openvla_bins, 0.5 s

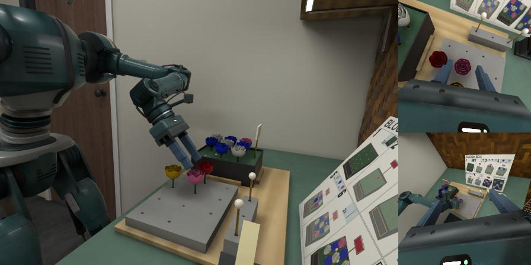R -193 -247 273, 80 45 39, 24 35 -91, 110. L -18 70 556, 57 82 -1, -31 21 -93, 54. Base. Camera 322, 4 -97 -23

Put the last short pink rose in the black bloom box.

128 128 128 128 128 128 255 130 141 130 128 130 128 126 128 128 128
